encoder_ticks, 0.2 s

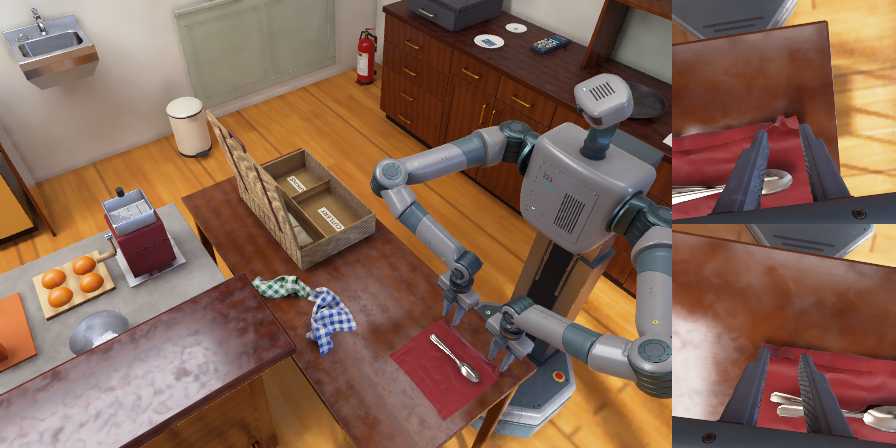R joints 89 18 -114 118 78 -70 102, 456 -33 57, -1 -1 -100, -1 100 -1, 32. L joints 95 35 -122 126 -105 65 -87, 455 162 59, 0 0 -100, 0 100 0, 34. Torso joints 784. Base. Camera 1258 500 1403, -39 -58 -71, -82 57 -1
3065,2255,756,3388,2936,1253,3205,32,3127,2443,660,3481,856,2782,1063,34,784,0,0,2048

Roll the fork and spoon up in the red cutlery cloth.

3031,2249,736,3370,2895,1268,3209,32,3087,2437,646,3465,804,2769,1078,31,784,0,0,2048
